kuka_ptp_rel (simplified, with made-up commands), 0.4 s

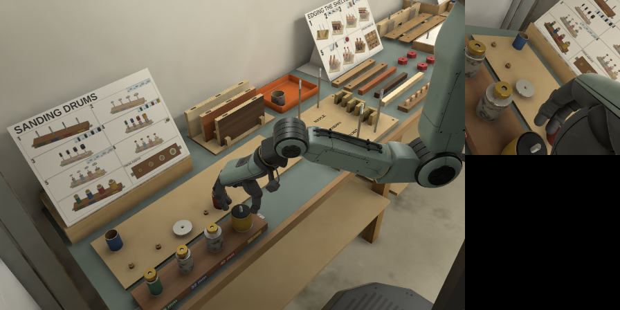R joints -49 -7 122 -14 -79 21, 393 311 103, 2 1 -100, 90 44 2, 54, tips 19 18 149, 31 91 150, 8 92 150, -13 52 68. Torso joints 766. Base. Camera -126 736 815, 60 -49 -63, -68 -72 -9

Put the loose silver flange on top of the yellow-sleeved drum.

PTP_REL {A1 8.50, A2 10.93, A3 -8.31, A4 19.56, A5 -0.81, A6 -28.45}
GRIP(59.1)
SET_thumb({thumb_x 0.9, thumb_y 1.2, thumb_z 0.0})
SET_index({index_x 0.0, index_y 1.7, index_z 0.0})
SET_middle({middle_x 0.0, middle_y 1.2, middle_z 0.0})
SET_ring({ring_x 0.0, ring_y -2.0, ring_z 8.3})
